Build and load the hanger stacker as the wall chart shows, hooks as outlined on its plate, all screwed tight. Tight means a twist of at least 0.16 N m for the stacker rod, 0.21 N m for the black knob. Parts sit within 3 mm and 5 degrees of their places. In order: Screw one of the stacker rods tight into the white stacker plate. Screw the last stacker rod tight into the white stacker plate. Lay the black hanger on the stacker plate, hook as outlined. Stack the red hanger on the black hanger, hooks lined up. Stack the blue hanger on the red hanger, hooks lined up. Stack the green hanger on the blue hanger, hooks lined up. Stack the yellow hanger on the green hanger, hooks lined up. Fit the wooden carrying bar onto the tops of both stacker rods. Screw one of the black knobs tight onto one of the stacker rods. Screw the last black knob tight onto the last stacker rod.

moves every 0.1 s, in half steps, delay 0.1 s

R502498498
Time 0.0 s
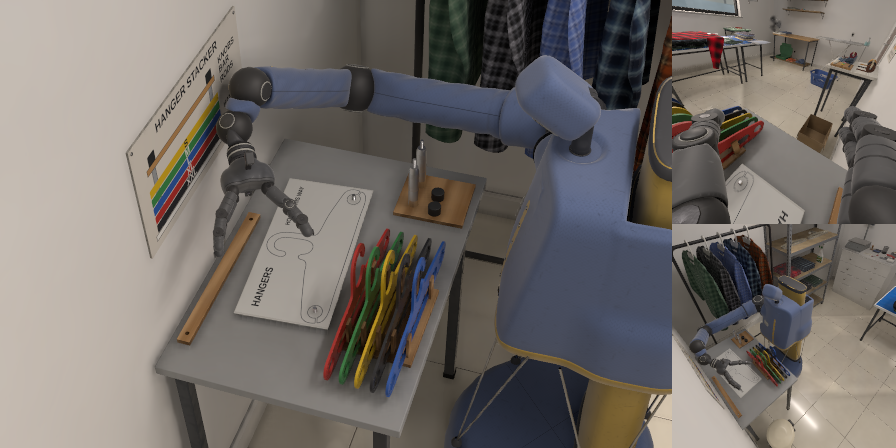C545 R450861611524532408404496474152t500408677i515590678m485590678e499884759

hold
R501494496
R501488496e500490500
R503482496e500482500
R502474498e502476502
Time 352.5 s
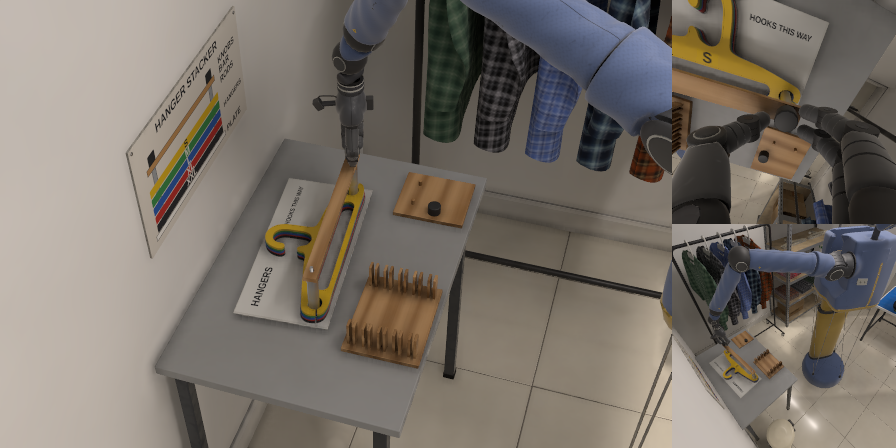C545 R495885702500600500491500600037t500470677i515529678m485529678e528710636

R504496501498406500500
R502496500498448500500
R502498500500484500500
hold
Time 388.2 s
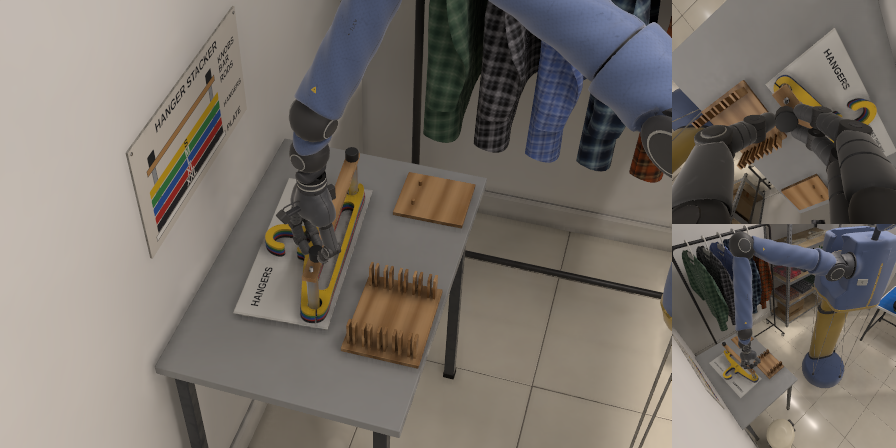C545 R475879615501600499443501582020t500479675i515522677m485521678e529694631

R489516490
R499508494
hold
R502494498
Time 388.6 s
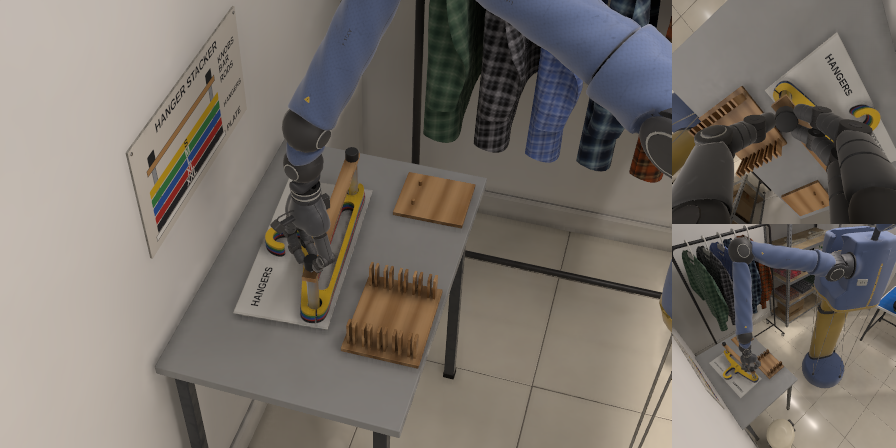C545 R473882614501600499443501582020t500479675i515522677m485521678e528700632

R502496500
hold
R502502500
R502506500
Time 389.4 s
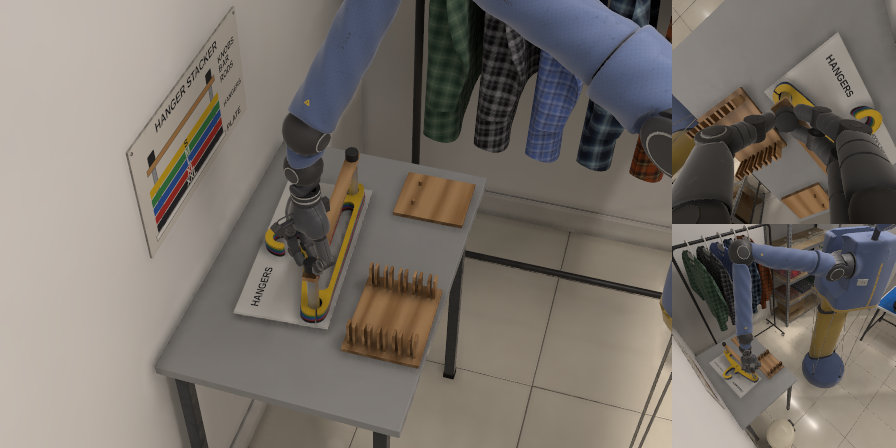C545 R473884614501600499443501582020t500479675i515522677m485521678e527702632

hold
R504496501
hold
hold
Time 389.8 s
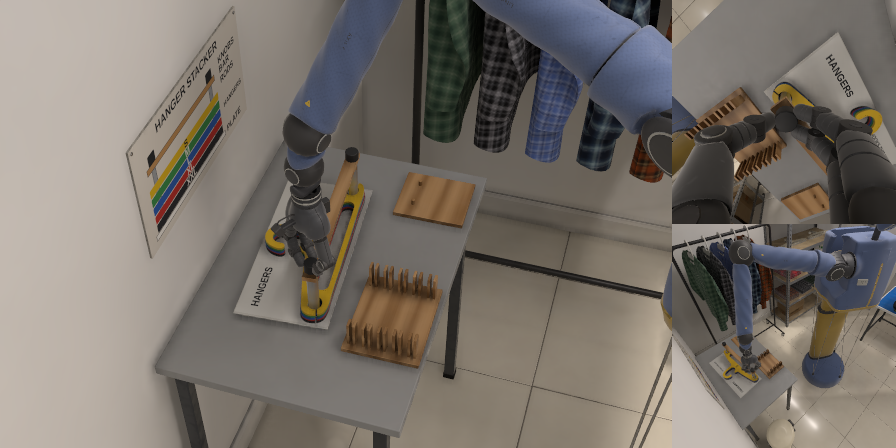C545 R473884614500600500443501582020t500478676i515521677m485520677e527703632

hold
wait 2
R502496498500528500500t500521491i500483493m500482493
R502496498500558500500t500516494i500487495m500486495
R502498498500580500500t500512496i500490497m500489497
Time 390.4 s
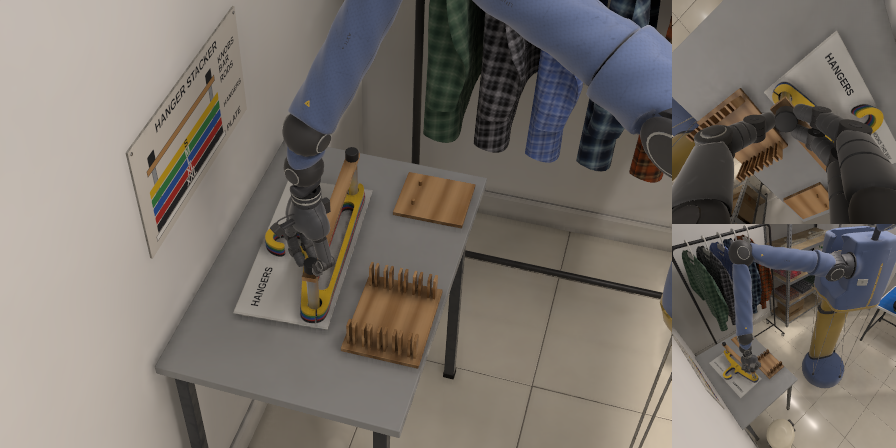C545 R473884614500600500449500586020t500478676i515521677m485520677e527703633

R502498498500594500500t500514495i500489496m500488496
R500498498502600500500t500515495i500488496m500487496
R500498498502600500500
R500498500502598500500i500489496m500488496
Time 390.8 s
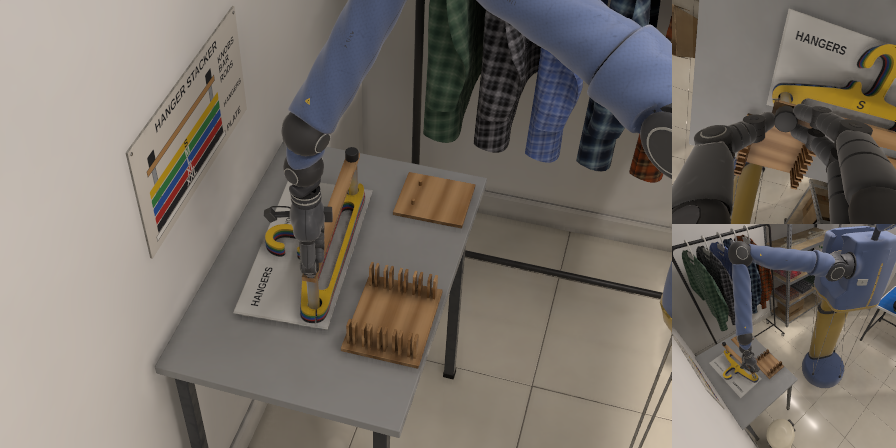C545 R472884614500600500513500599021t500478676i515521677m485520678e530706637

R500498500500598500500t500514495
R500498500500598500500
R502498500502600500500
R502498500502598500500
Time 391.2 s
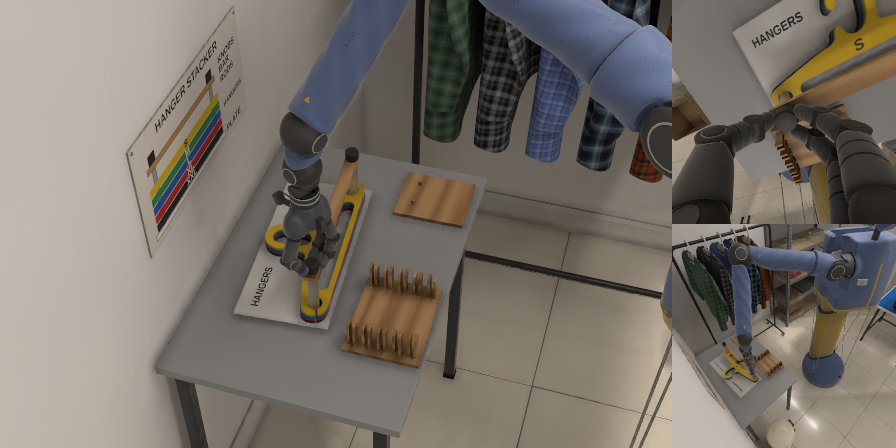C545 R472884614500600500576500565021t500478676i515521677m485520678e533709640

R502498502500598500500
R502498502500598500500
R502498502502600500500
R504498503502600500500
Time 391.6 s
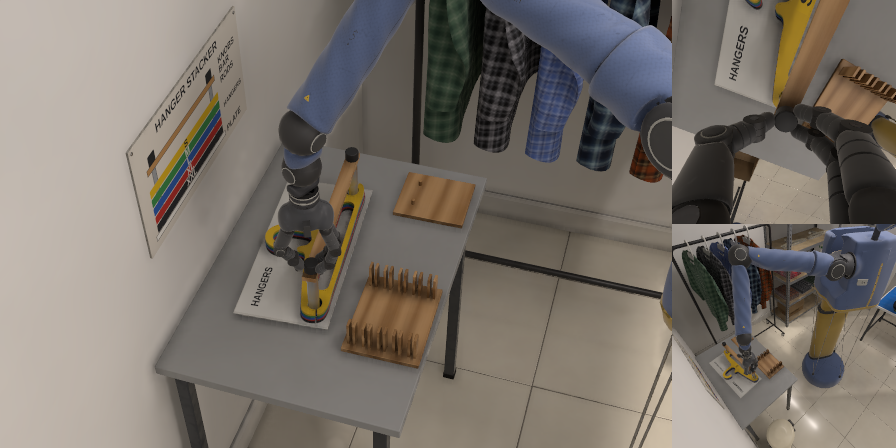C545 R472884614500600500600500498021t500478676i515521677m485520678e535711643

R504498501500598500500
R504498501500598500500
R504498501500596500500
R504498501500598500500
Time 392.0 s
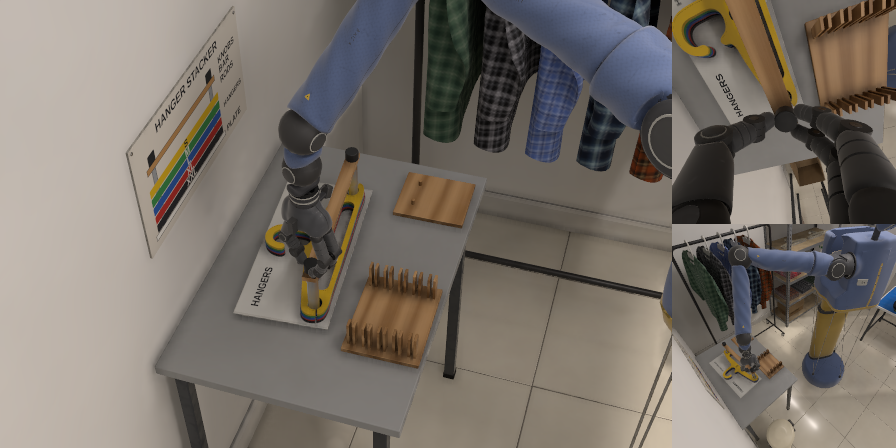C545 R472884615500600500573500432021t500478676i515521677m485520678e536713645

R504498501500598500500
R506498501500598500500
R506498499500598500500
R506498499500598500500
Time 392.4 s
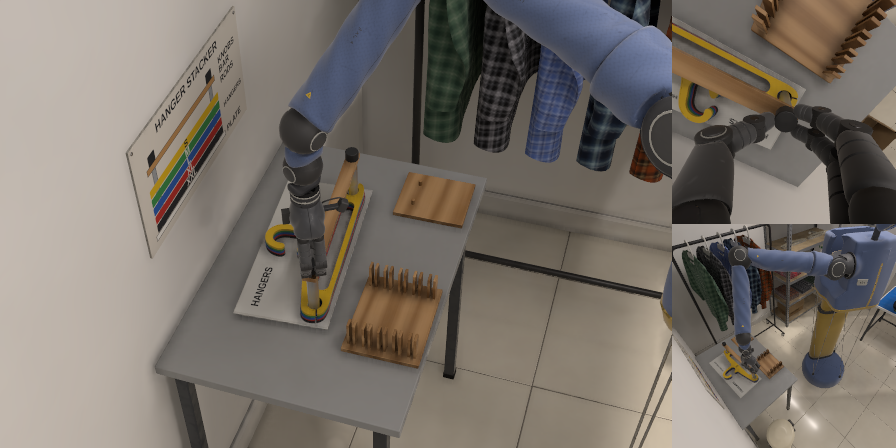C545 R472884615500600500508500400021t500478676i515521677m485520678e538714646

R506498499500598500500
R504498499500598498500
R504498499500598498500
R505498497500598500500
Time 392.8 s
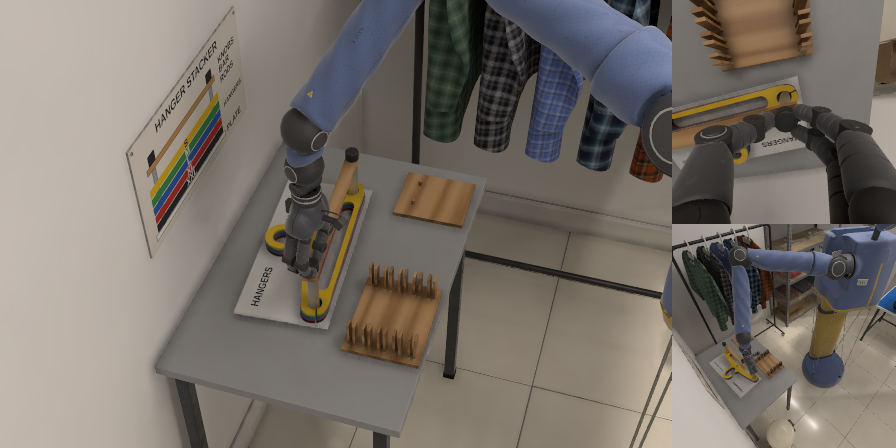C545 R473885615500600500440500420021t500478676i515521677m485520678e539716648

R505498497500600500500e503520507
R505498497500598500500
R505498497500598500500
R505498497500598500500
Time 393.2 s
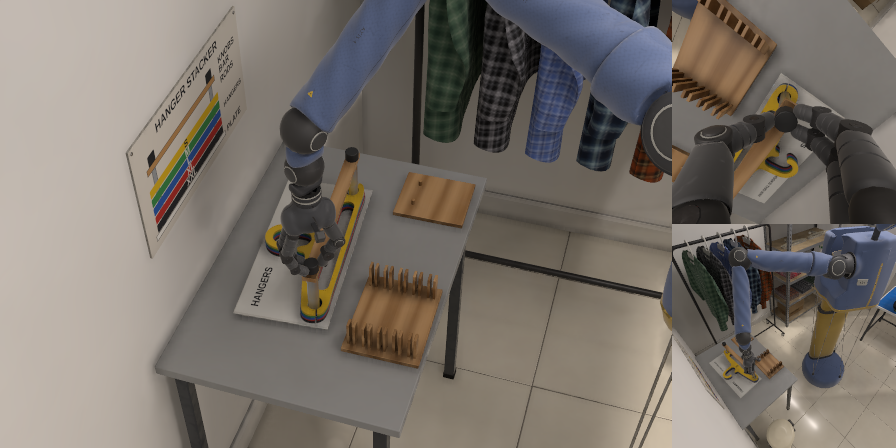C545 R473885615500600500402500481021t500478676i515521677m485520678e540718649

R503498496502600500500
R503498496502594500500
R503498496500562500500
hold
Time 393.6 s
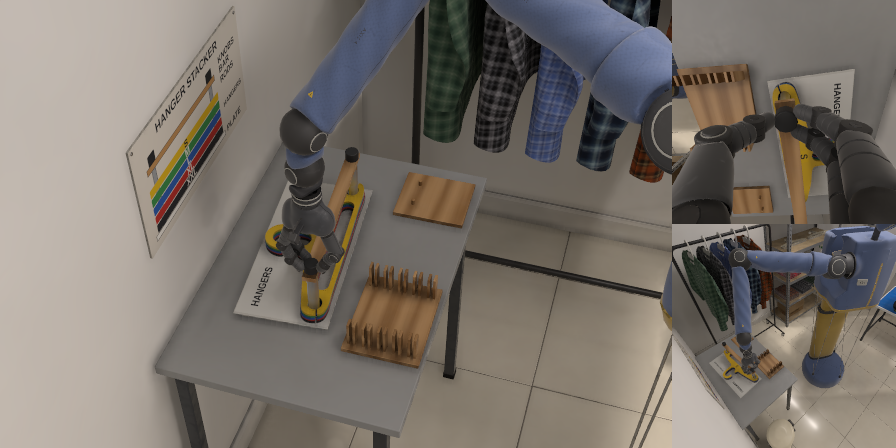C545 R473885614500600500413500550021t500478676i515521677m485520678e541719650

hold
hold
R502496500500500500500
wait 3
R502498498500498502500t500509497i500493498m500493498
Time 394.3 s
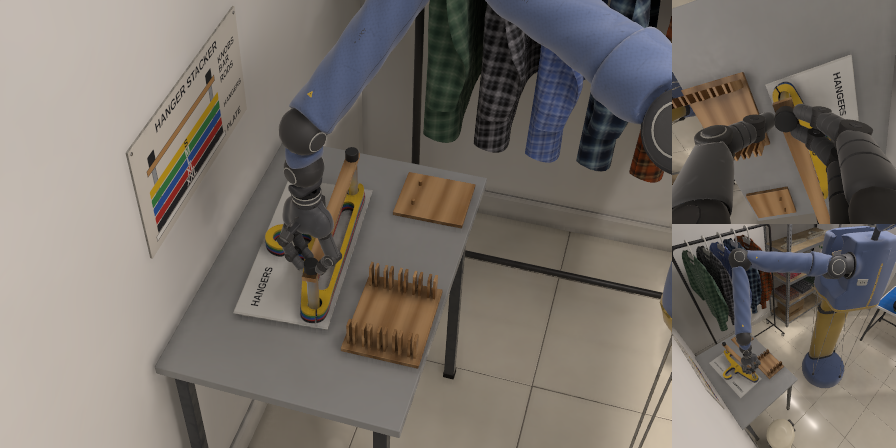C545 R473885614500600500420500559021t500478676i515521677m485520678e541720650

R502498498500496502500t500502499i500498499m500498499
R504498499500488500500t500499500i500501500m500501500
R504498499500474500500t500498500i500502500m500502500
R502498500500446500500t500497500i500503500m500503500
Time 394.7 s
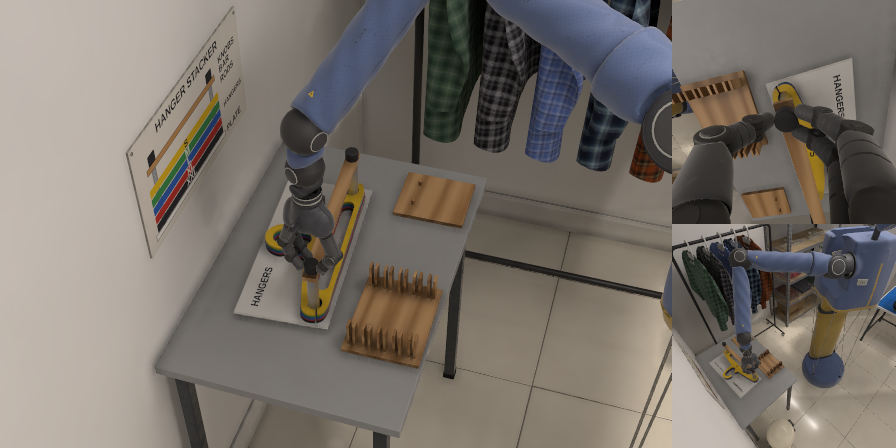C545 R473885614500600500416500554024t500476676i515523677m485522678e541719650

R504498501500418500500t500494500i500505500m500506500
R504498503500404500500i500505500m500507500
R504496503500400500500i500503500m500505500
R502494502498400500500i500501501m500502500
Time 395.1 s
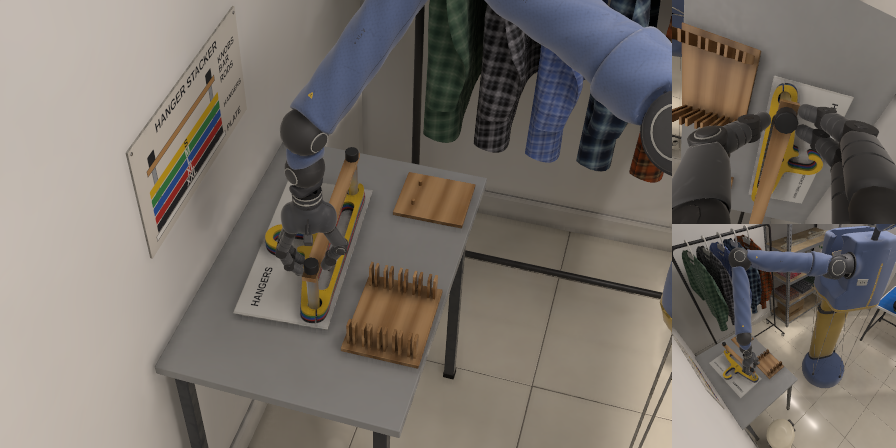C545 R473885615500600500400500497035t500471676i515528677m485528678e540718649

R501496504498400500500
R499496504500402500500
R502498502500402500500
R502496500500402502500
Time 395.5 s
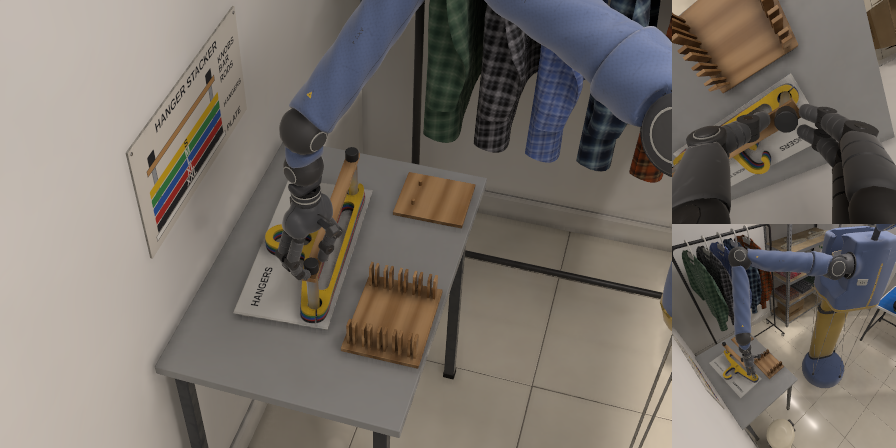C545 R473885615500600500429500430037t500470676i515529678m485529678e539717648

R500496500500402502500
R500496500500400500500
R500496500500402500500
R502498500500400500500
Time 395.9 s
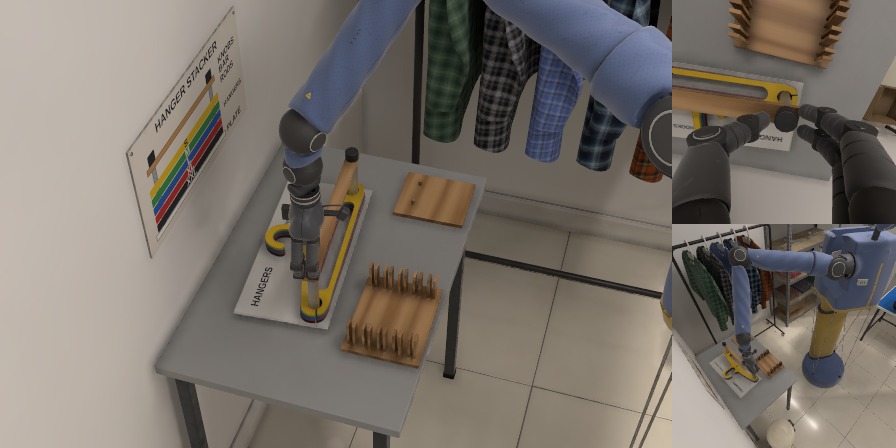C545 R472885615500600500494500400037t500470676i515529678m485529678e538715646

R500496498500400500500
R501496496500400500500
R501496496498402500500
R502498498498402500500e491510495
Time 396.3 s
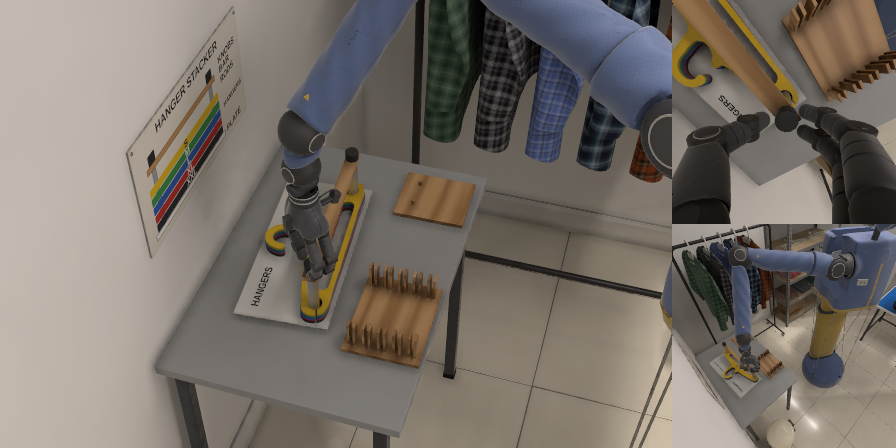C545 R472885615501600500563500422037t500470676i515529678m485529678e536713644

R502496498500402500500
R503496496500402502500
R505496497500402502500
R505496497500402500500
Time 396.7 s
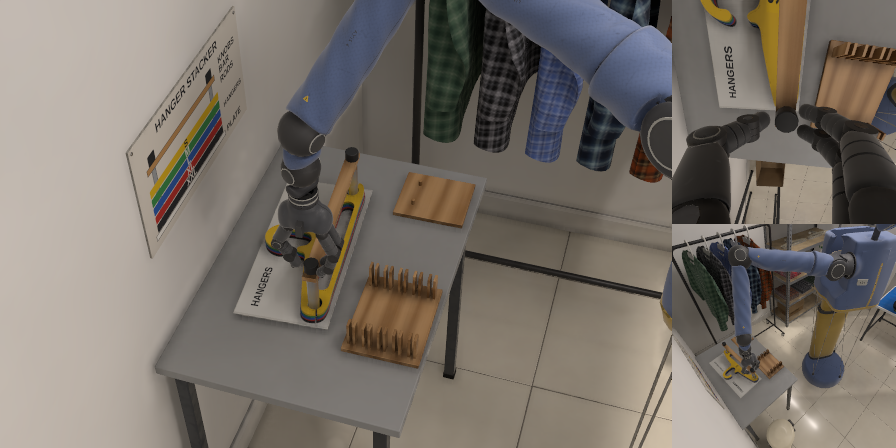C545 R471885614500600500599500485037t500470676i515529678m485529678e534712643

R504496499500402500500
R502496498498400500500
R504496499498400500500
R504496499500402500500
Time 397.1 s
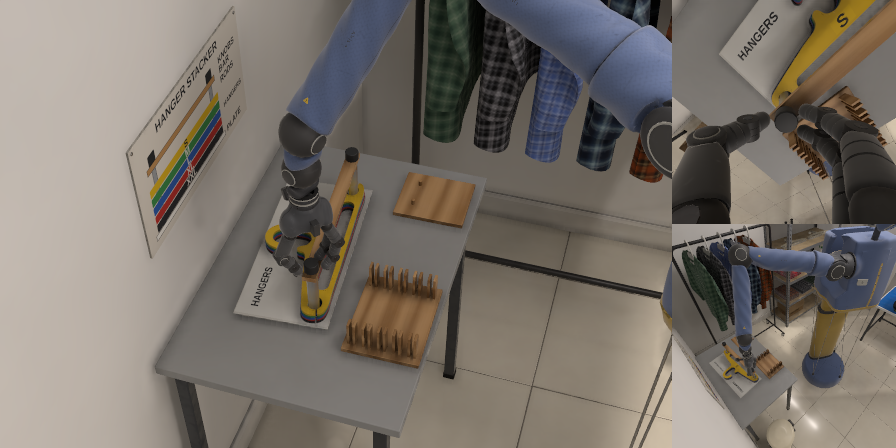C545 R472885614501600500583500555037t500470676i515529678m485529678e532709640

R507498497500402502500
R506496499500402502500
R506496501500402500500
R506496501498398500500
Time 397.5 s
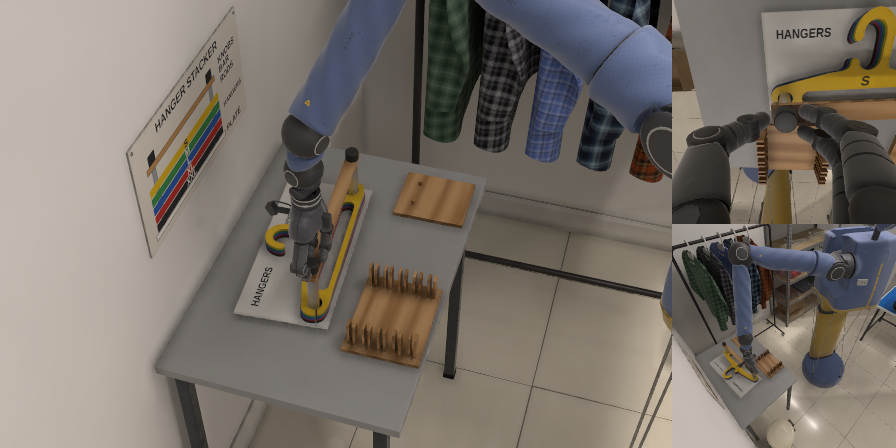C545 R472885614500600501525499597037t500470676i515529678m485529678e530706637

R506498499498396500500
R506496501500398500500
R506494501500404500500
R504496501498440500500
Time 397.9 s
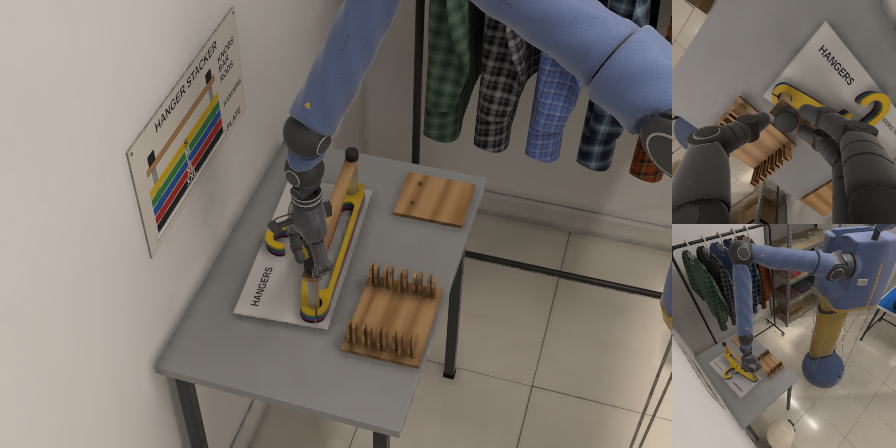C545 R473885614500600501451499587037t500470676i515529678m485529678e526703632

hold
R504496501500498502500
R504496501
hold
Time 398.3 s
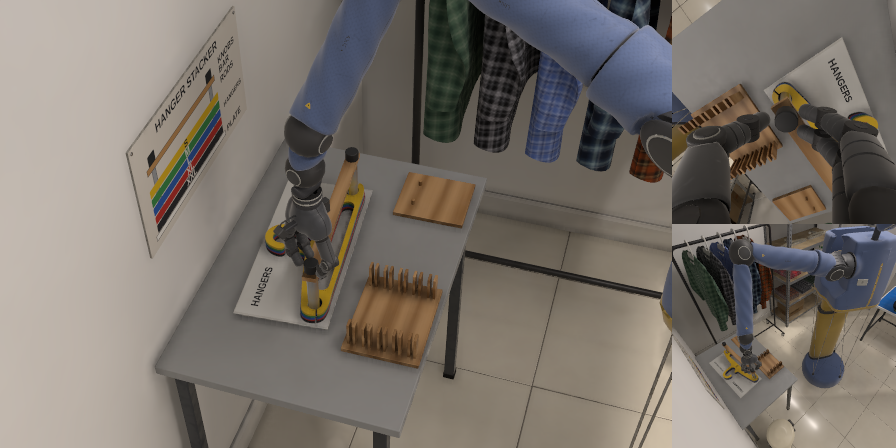C545 R473885614500600500436500577037t500470676i515529678m485529678e525701629

hold
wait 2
R504494501
hold
hold
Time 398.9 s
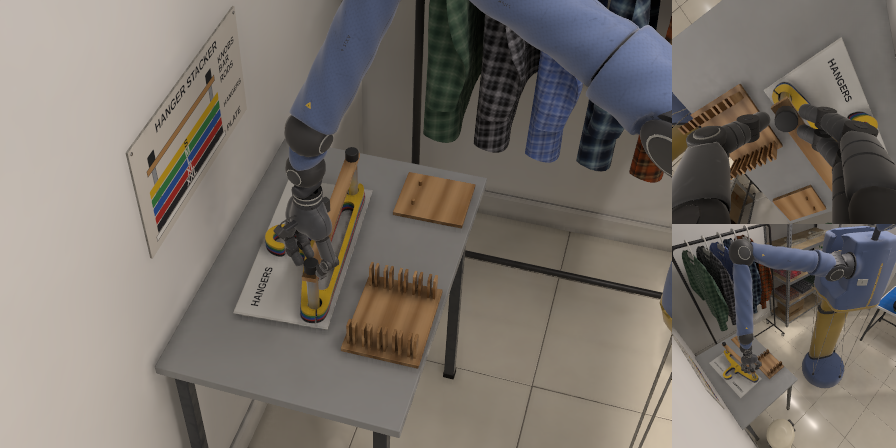C545 R473885614499600500437500577037t500470676i515529678m485529678e525701629

hold
Rt500505500i500495500m500495500
hold
R502496498500502500500i500494500m500495500
Rt500504500i500494500m500495500
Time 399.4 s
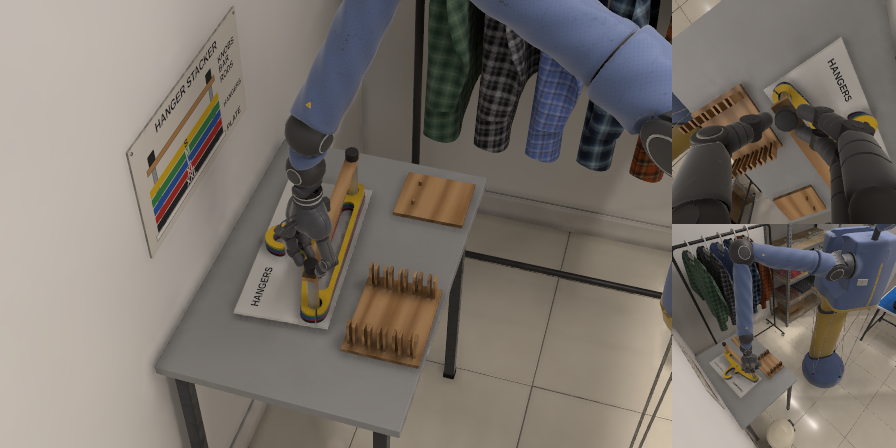C545 R473885614500600500437500577029t500474676i515525678m485525678e525701629

R504496501500502500500t500504500i500499500m500495500
R504498501500506500500t500504500m500495500
R504498499500516500500t500502499i500496498m500498499
R502498498500532500500t500507497i500491497m500495498
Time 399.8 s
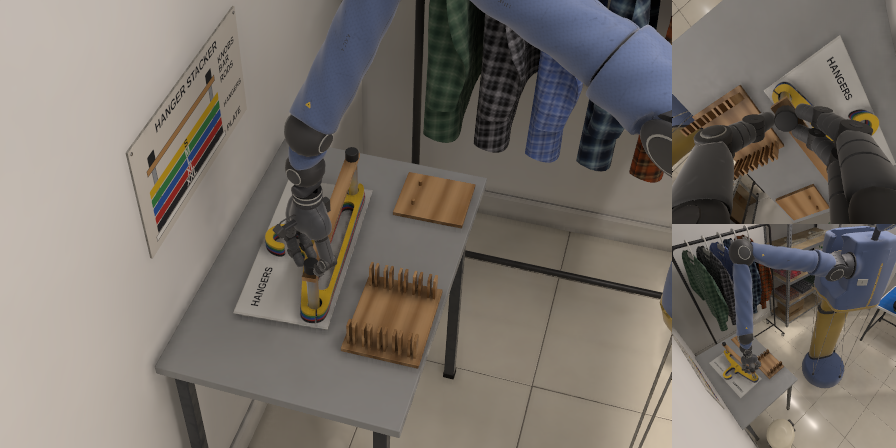C545 R473885614500600500440500580024t500477677i515524679m485522679e525701630

R502498498500560500500t500511496i500488497m500491497
R502496498500586500500i500489497m500492497
R500496498500600500500t500511496i500489497m500491497
R500496498502602500500t500513495i500488496m500491497
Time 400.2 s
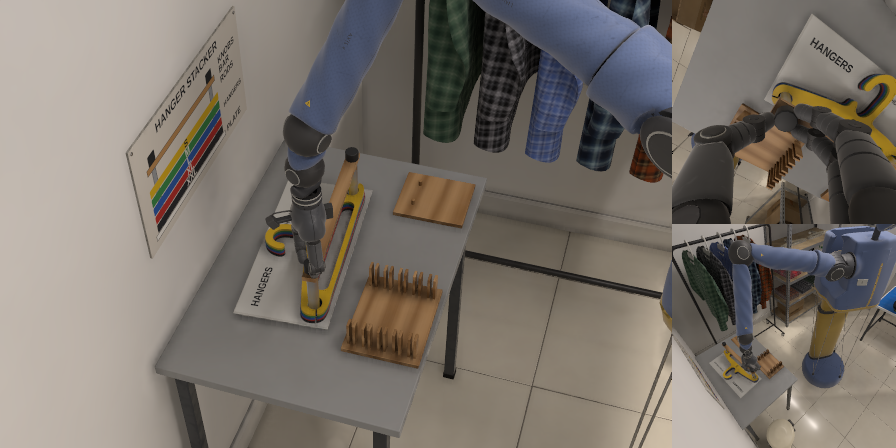C545 R473885614500600500486500599022t500477676i515522678m485521678e528703633

R500496498502604500500t500514495i500487496m500490497
R500498500500604500500
R500496500500602500500
R500496500502600500500
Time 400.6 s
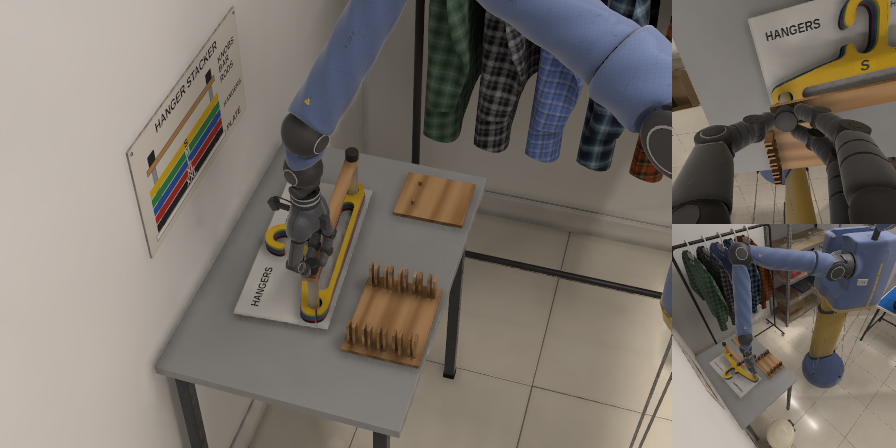C545 R472885614500600500559500581021t500478676i515522678m485520678e531707638

R500498502502598500500
R502496502500598500500
R502496502500598500500
R502498502500600500500
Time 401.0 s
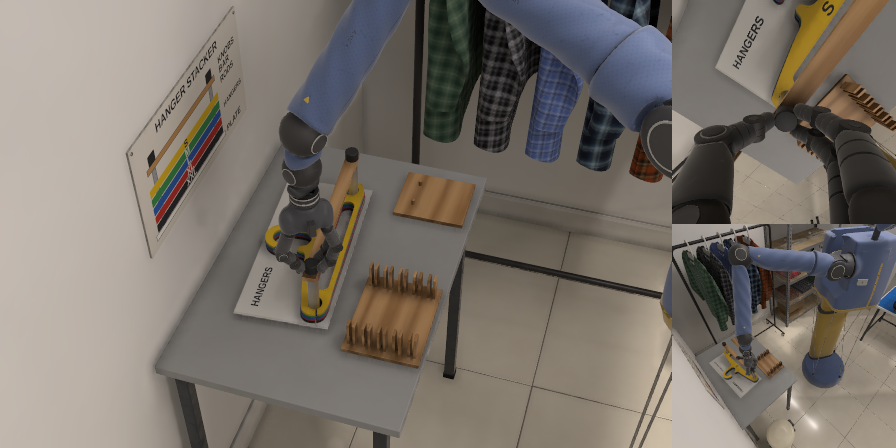C545 R472885614500600500598500522021t500478676i515522678m485520678e533710641

R502496502502600500500
R504496503502598500500
R504498503500598500500
R504496503500598500500
